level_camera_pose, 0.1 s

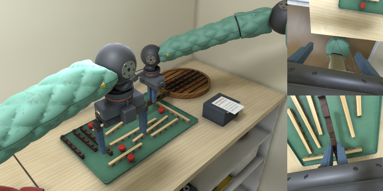R 13 681 1029, 0 100 0, -67 0 74, 11. L -69 471 538, 0 100 0, 81 0 59, 110. Camera 769, -2 54 84, 100 4 0
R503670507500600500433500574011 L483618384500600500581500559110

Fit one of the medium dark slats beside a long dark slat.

R515670519500600500433500574000
